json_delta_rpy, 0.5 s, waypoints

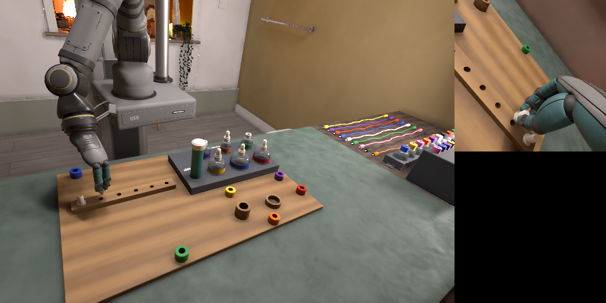R 437 -211 802, 0 0 -100, 100 1 0, 4, tips 13 31 104, 18 49 106, 3 46 105. Base. Camera 919 -292 1177, -64 57 -51, 60 79 13

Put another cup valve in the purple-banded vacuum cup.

{"arm": {"position": {"x": -15.2, "y": 108.3, "z": 58.4}, "rotation": {"roll": 0.4, "pitch": 0.0, "yaw": 13.0}, "grip": 0.00, "thumb": {"thumb_x": 2.0, "thumb_y": 11.9, "thumb_z": -4.0}, "index": {"index_x": -1.0, "index_y": -9.1, "index_z": -3.0}, "middle": {"middle_x": 0.7, "middle_y": -2.0, "middle_z": -1.2}}, "base": {"forward": 0.0, "left": -0.2, "turn_left": 0.0}}
